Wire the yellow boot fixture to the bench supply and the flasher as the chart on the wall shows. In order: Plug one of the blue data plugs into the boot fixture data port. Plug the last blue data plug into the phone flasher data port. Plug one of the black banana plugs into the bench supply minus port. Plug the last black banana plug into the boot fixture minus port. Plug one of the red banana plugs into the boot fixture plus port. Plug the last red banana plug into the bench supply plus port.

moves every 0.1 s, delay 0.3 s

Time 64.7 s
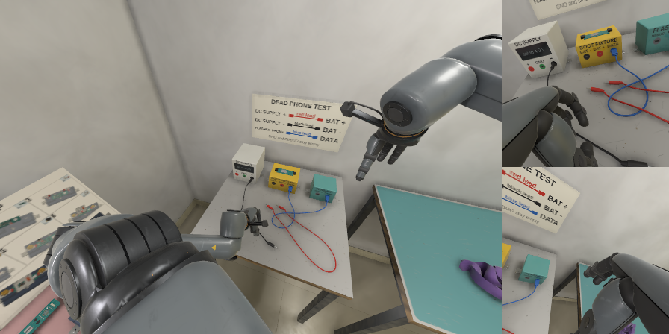C541 R575567336499600500571500570096t517487622i529606623m506607625r482607621e602528240 L508658342535593492495493400011t517473608i526434609m506457574r487459567e406592296 E546541

hold
hold
L506509497
L512519493
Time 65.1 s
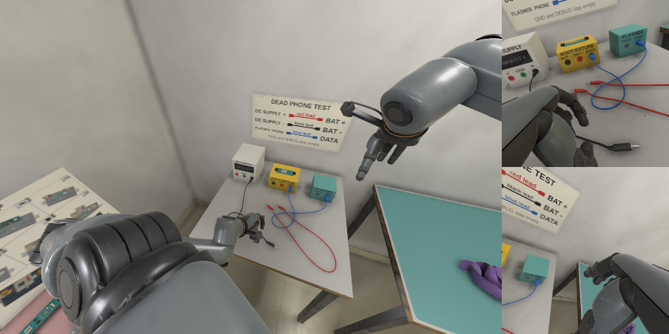C541 R575567336499600500571500570096t517487622i529606623m506607625r482607621e602528240 L510659337537592490479497402011t517473608i526434609m506457574r487459567e403588295 E546541

L513524493
L511524495
L508520497
R500500500 L506516499
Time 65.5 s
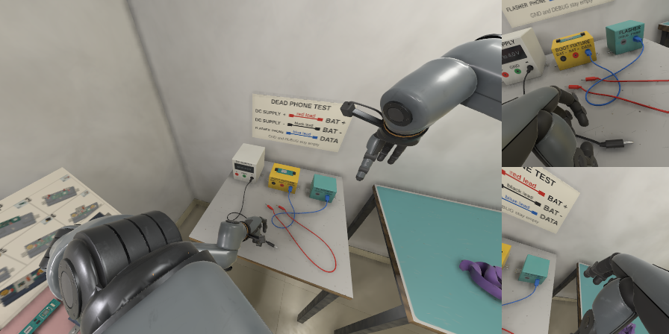C541 R575567336499600500571500570096t517487622i529606623m506607625r482607621e602528240 L514666335537592490479497402011t517473608i526434609m506457574r487459567e407595293 E546541

L504512499
L503508499
hold
hold
